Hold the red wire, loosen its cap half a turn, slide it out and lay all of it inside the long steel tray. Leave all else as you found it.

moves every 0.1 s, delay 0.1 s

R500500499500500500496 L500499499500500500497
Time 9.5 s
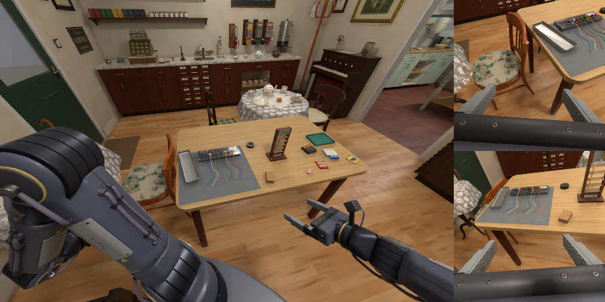C541 R560623316452546574586511550110e586538220 L397636318507558581598513483110e436539286

R497501502501498498500 L503500503499503501500
R491502506502495496484 L508500509498508503488
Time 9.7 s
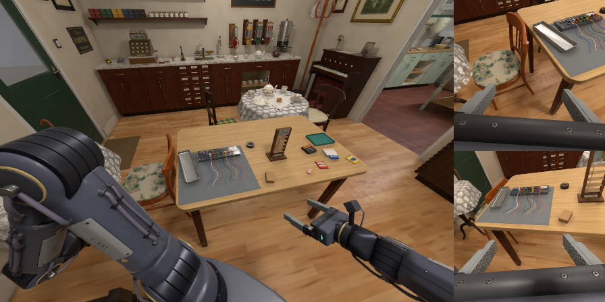C541 R560624316451546574586510550106e586538220 L397636318508558581597513481110e437539286

R482505514503489492500 L516501519495516506500
R473508522505482487486 L525502528493524509488
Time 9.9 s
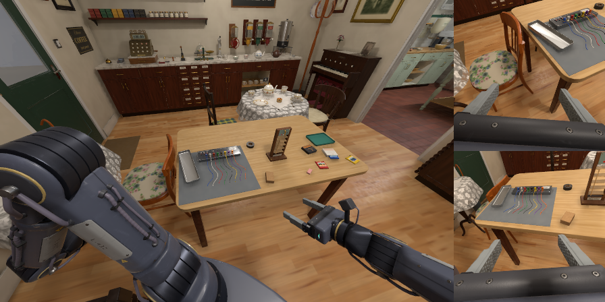C541 R556624319449547571582504557094e588539224 L400636322514561578594516471098e439538285

R465511527506477483500 L530502535492529511500
R462513529507475481487 L531502538492532513490
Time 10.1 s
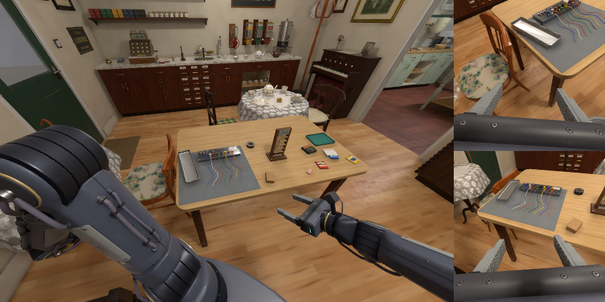C541 R551626323444550566575495566080e589540229 L405637327522565572587520455088e440538284

R462514529508475480500 L532502538494534514500
R463514528508475479489 L531503537496534515491
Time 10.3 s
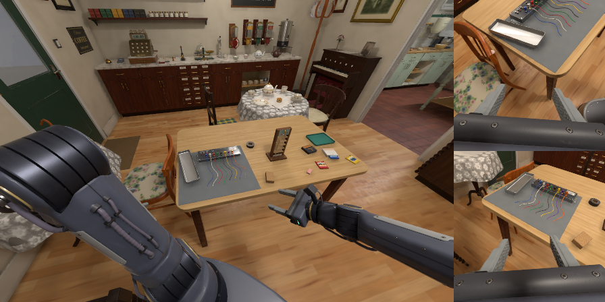C541 R543629330440555558559481578067e590542238 L412638336532572561572524434078e442537282

R465514527507475478500 L530503537498533515500
R467515526507476478488 L529503537500533515490
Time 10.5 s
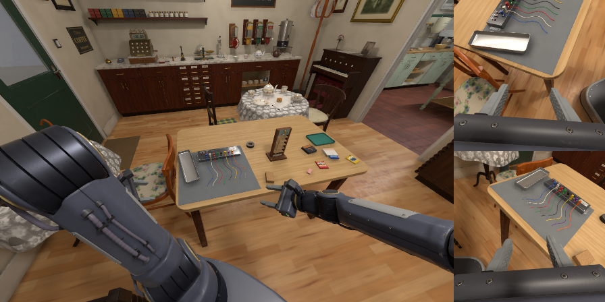C541 R534633336439562550539468586056e588543248 L418638344538578550549529418069e441537282

R469515525507476479500 L528504537501533515500
R469516525507476478490 L528504538503533516491
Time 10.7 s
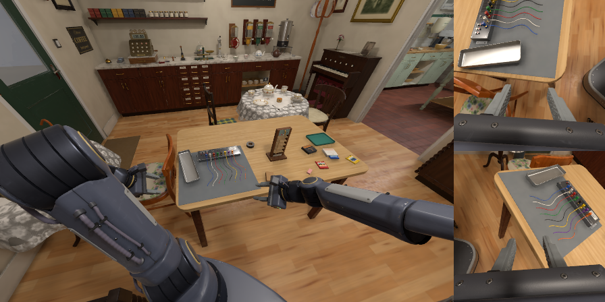C541 R526637343442571541511457590044e578545262 L426640355540583538517534408059e438539286

R471516524507477478500 L527504537505532516500
R471516524508476478492 L527504538507533516490
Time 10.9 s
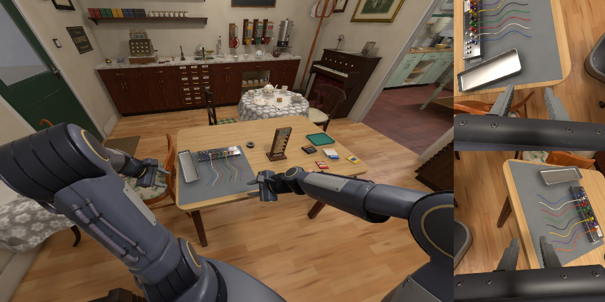C541 R521640347446576536494454588034e574546265 L430641361539586533497537407050e437539288

R474515524508477478500 L526504538508532515500
R475515524508477478495 L527505538509532515492
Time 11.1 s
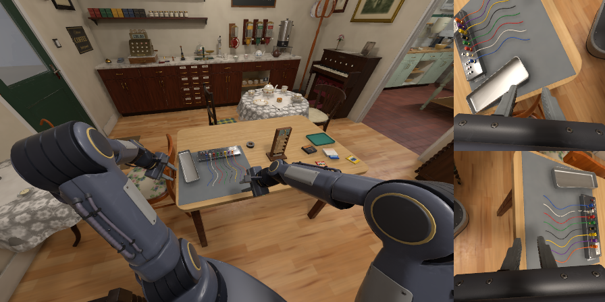C541 R513644354455584531465452580026e559550275 L437642371535590527464539416040e435542296

R475515523508477478500 L527505539510531515500
R475516523508477477500 L527505540512531515494
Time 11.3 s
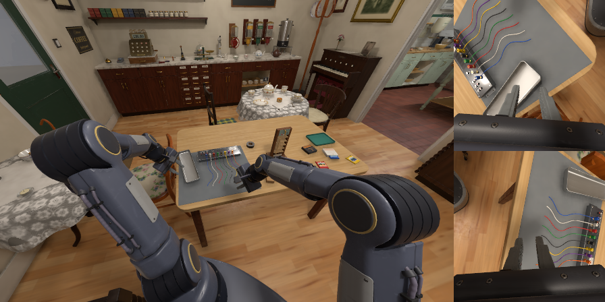C541 R509647358462588529449454573021e555552277 L442643378532591525446540426032e435543298

R476516524509477477500 L527505541514531515500
R477515524509477478500 L527505541515531514500e500515527
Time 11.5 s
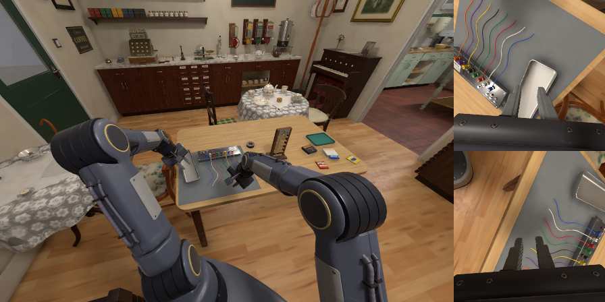C541 R504650363472592528430461559021e544556281 L447644387528592526426538444026e435546304

R477515524510477478500 L528506542516531514500e500517527
R477515524510477478500 L527506542517529514500
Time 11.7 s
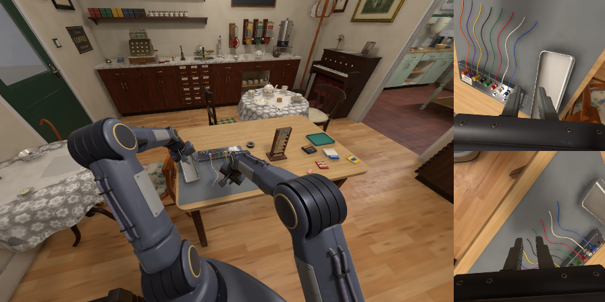C541 R497655370485594532412473539021e531565285 L454646398524592531409533474026e435551313

R478516523510478479500 L528506543519529513500
R480516522509481481493 L528506543520529512497
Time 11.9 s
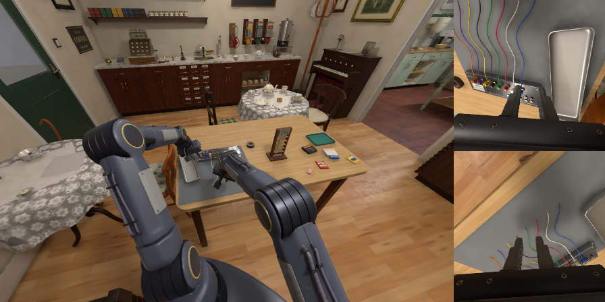C541 R494657374492593535405482525021e527568286 L459647406523590537404527492026e436553316

R485517519507485486500 L528507542520527511500
R491519516505490491500 L528506541520525510500
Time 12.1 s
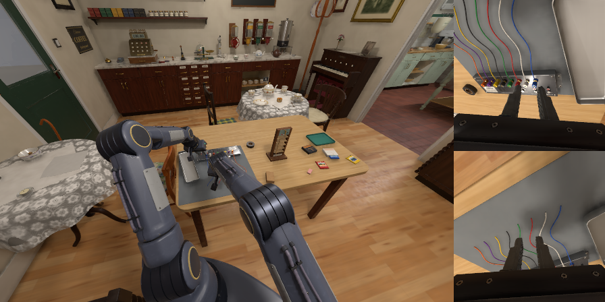C541 R489662379500591541401496509021e518579289 L466649417525585546404516522026e437559324

R497517512504495495500 L524505534518521509500
R499512507 L516503523513514506500
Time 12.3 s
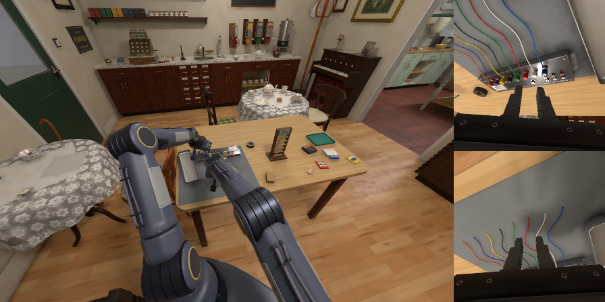C541 R488666382502590543400500505014e516584290 L472651425527581553408505539023e438564329

R500506502 L508501512507508503500
L502500504503503501500
